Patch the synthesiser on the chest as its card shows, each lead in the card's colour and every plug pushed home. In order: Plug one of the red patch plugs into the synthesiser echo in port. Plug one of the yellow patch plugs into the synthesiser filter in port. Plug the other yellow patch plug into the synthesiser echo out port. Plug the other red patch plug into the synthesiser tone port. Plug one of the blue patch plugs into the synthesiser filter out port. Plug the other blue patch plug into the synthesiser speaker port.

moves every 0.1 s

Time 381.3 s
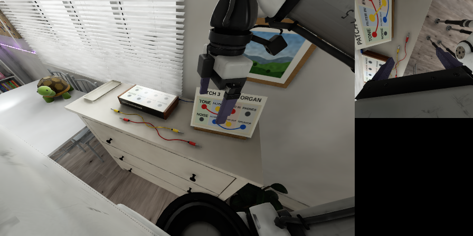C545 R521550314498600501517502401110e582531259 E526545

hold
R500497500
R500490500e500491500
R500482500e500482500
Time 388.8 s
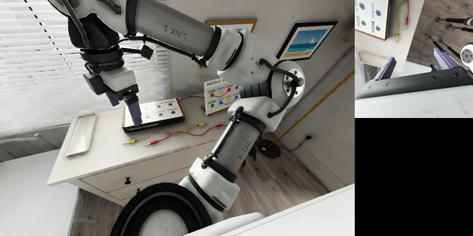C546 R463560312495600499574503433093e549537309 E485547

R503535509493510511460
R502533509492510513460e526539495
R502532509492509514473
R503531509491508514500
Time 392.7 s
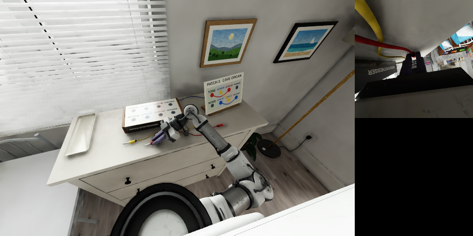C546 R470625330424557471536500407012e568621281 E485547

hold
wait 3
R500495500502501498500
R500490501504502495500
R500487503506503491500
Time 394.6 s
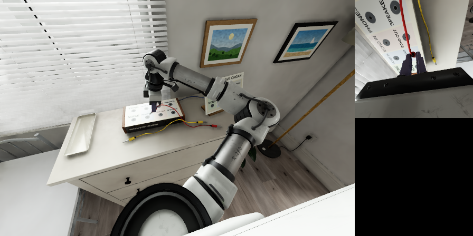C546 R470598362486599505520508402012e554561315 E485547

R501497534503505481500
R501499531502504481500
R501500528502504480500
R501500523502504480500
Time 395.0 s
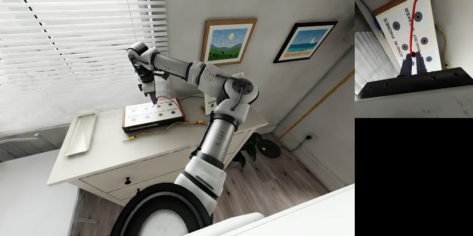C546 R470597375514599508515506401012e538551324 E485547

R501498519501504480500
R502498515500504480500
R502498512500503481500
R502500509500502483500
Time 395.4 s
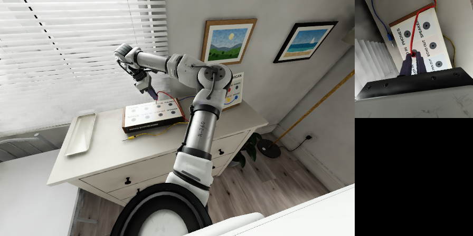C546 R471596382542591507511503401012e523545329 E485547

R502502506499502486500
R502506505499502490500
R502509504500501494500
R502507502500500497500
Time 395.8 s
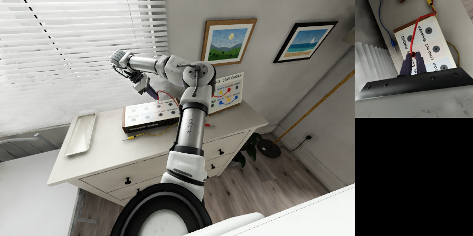C546 R472598384555583505508500400012e515546332 E485547

hold
hold
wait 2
R500501500
R499501499
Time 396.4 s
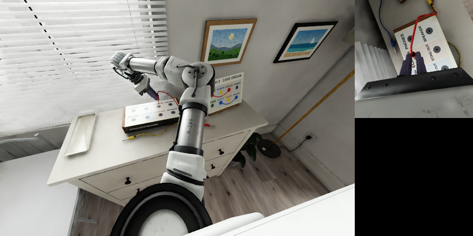C546 R472599384556583505509500400012e514546332 E485547

R499502498
R499503497
R499504497
R499504497
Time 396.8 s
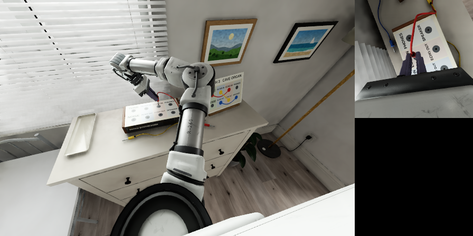C546 R471600383556583505509500400012e515546332 E485547

R499505498
R500505499
R500506500500500499500
R500506500
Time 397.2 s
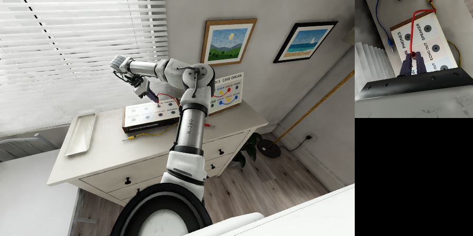C546 R471603383556582505509500400012e515547332 E485547

R499506500
R500505500
R500506500
R500506500
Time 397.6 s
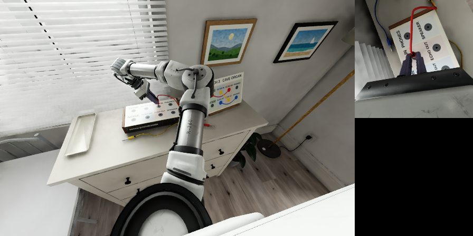C546 R471605383557582505509500400012e515549333 E485547

R500506500
R500508500
R500509500499500501500
R500509500
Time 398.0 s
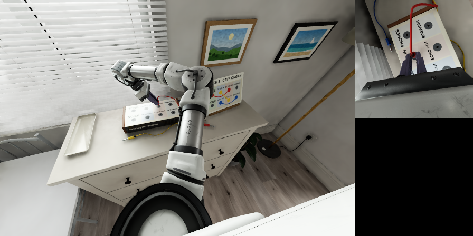C546 R471607383557582505509500400012e514549333 E485547

R500509500
R500511500
R500512500
R500514500499500501500
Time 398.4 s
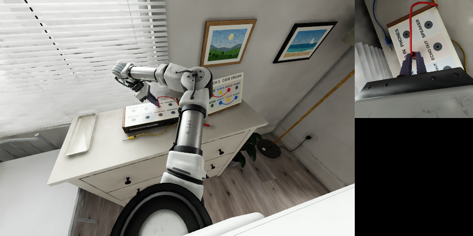C546 R471608383557582505509500400012e514550334 E485547

R500514500
R500513500
R500513501
R500514501499500501500
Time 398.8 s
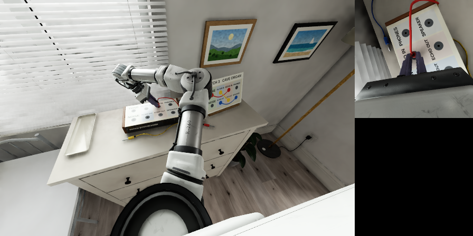C546 R471610383558581505509500400012e514551334 E485547

R500516501
R501519500499500501500
R501520500499500501500
R501520500
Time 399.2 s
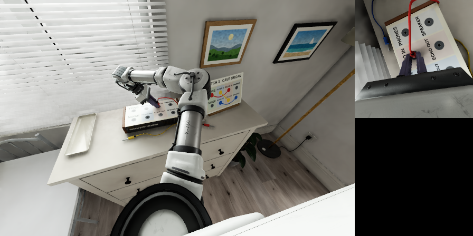C546 R471612383559580506508501400014e513552335 E485547

R501519500499500501500
R501522501
R500502502500500500500
hold
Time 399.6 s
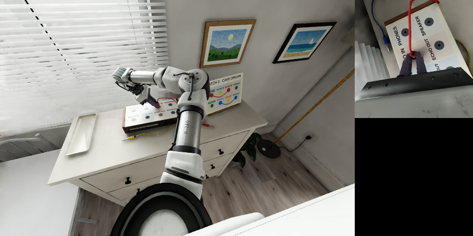C546 R471612383560580506509500400013e512552335 E485547

hold
hold
hold
R500501502
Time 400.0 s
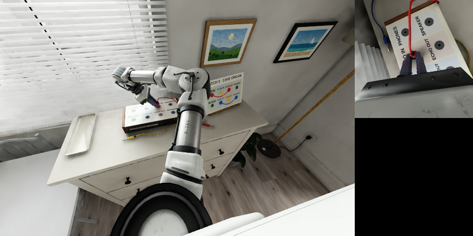C546 R471612383560580505508500400012e513552334 E485547

R500499502e500494498
Re498492498
hold
hold
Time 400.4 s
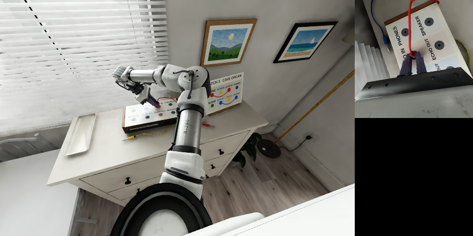C546 R471612383559580505508500400012e512550334 E485547

R500500500500500500500
hold
hold
hold
R500500500500500500515
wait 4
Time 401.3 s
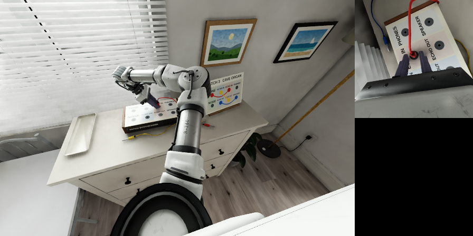C546 R471612383559580505508500400027e512550334 E485547

hold
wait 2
R495493500
R489486500501500500500
R482481495501499503500
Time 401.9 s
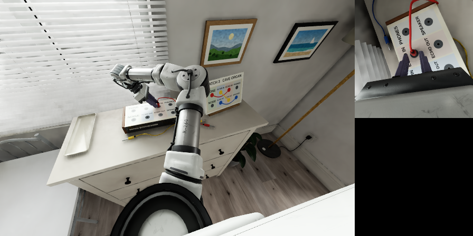C546 R469609383559580505508500400027e511549333 E485547

R479481489501499506500
R478487482501499512500
R480495477501498516500
R481500473500497518500
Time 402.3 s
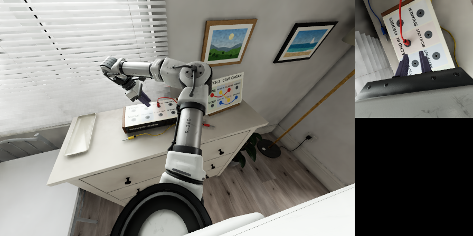C546 R460603376546588508510503401027e514546332 E485547

R480502469499497519504
R481504467498498519500
R482504467498498519500
R484504468498497519500
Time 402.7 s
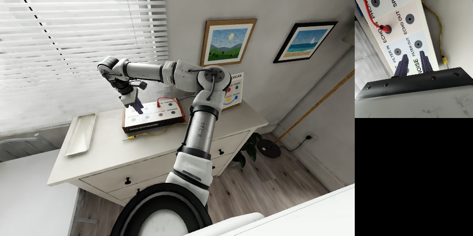C546 R452604363521597508513505401031e526548329 E485547

R486504470497497519500
R489504473496497519500
R491503476496497519500
R493502478496497518500
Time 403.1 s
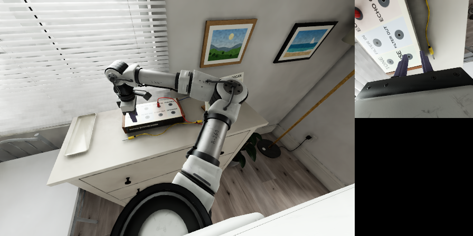C546 R447606351493600504516505402031e538556326 E485547

R494502480495498518500
R494502482495498518500
R495502483495497519500
R496503485495497518500
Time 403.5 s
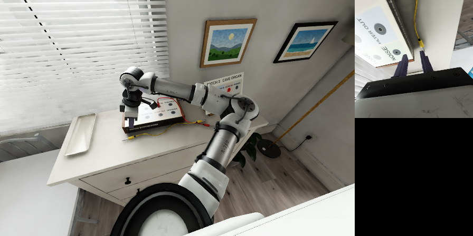C546 R444606343467594498519504402031e549569321 E485547

R496504487494498517500
R496506490494499515500
R497508492495499513500
R498511494497499508500
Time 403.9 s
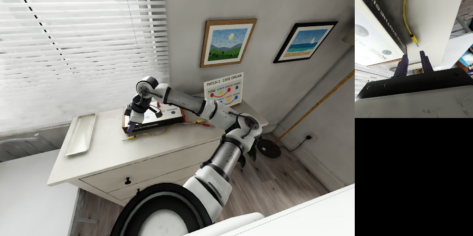C546 R443609339447584490520501402031e556584316 E485547

R498511496499499505500
R499507498
R500503500
hold
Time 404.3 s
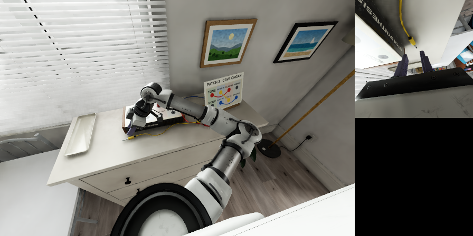C546 R443612338444582489521501402031e557588314 E485547

hold
hold
R498506500500500499492
R497513500
R496520500499499498500
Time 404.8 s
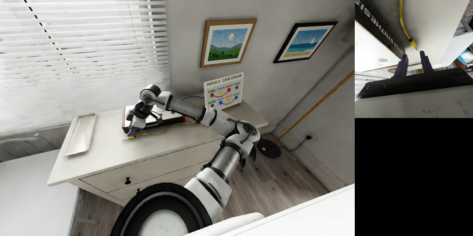C546 R442615338445582488521501402031e557589314 E485547

R497525500499499497500
R498524500
R499519500
R500513500
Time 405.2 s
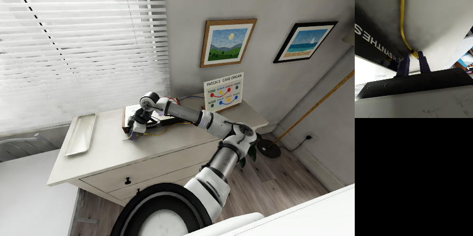C546 R441624338447584487522499402023e555592315 E485547

R500509500
R500505500
Re499504500
R500503500500500499500
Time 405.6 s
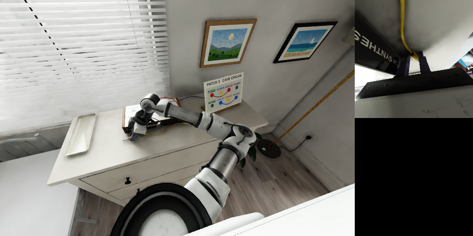C546 R441626338446584488522500402023e556594315 E485547

R500503500500500499476
hold
hold
hold
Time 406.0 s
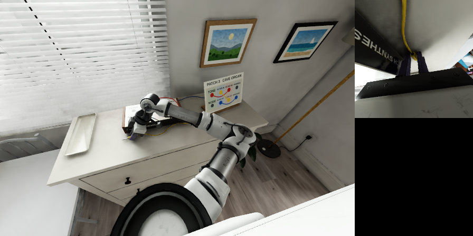C546 R441625338447584488522500402013e555594314 E485547

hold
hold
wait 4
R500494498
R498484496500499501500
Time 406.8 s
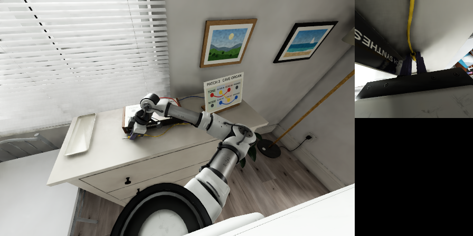C546 R441625338447584488522500402012e555593315 E485547

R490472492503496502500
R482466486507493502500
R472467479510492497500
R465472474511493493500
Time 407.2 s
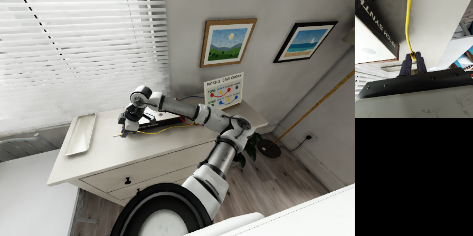C546 R434612333448585491530508405014e550585320 E485547

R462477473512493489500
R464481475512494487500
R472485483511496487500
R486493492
